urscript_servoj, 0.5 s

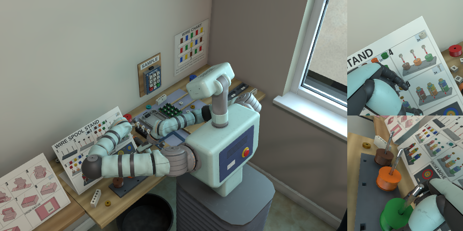R joints 54 16 -62 97 63 -69 55, 384 139 48, -24 20 -95, 65 76 0, 38, tips 12 4 104, 13 73 105, 5 38 54. L joints 75 74 -73 123 67 -69 115, 509 182 176, 5 -30 -95, -99 -17 0, 24, tips 12 -14 105, 13 -65 106, 5 -36 62. Torso joints 242. Base. Camera -566 881 1441, 52 -53 -67, -71 -70 0
servoj([0.9463, 0.2746, -1.0749, 1.6861, 1.0914, -1.2115, 0.9672]) # right
rq_move(133) # right
set_thumb([0.012, 0.004, 0.104]) # right
set_index([0.013, 0.073, 0.105]) # right
set_middle([0.005, 0.038, 0.054]) # right
servoj([1.3077, 1.2847, -1.2709, 2.1394, 1.1723, -1.2038, 1.9998]) # left
rq_move(178) # left
set_thumb([0.012, -0.014, 0.105]) # left
set_index([0.013, -0.065, 0.106]) # left
set_middle([0.005, -0.036, 0.062]) # left
set_torso([0.242])
set_base([0.000, 0.000, 0.0000])

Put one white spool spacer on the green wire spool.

servoj([0.9699, 0.2893, -1.0600, 1.7266, 1.1214, -1.2563, 1.0099]) # right
rq_move(144) # right
set_thumb([0.013, 0.008, 0.104]) # right
set_index([0.013, 0.070, 0.105]) # right
set_middle([0.005, 0.037, 0.061]) # right
rq_move(179) # left
set_base([0.000, 0.000, 0.0001])
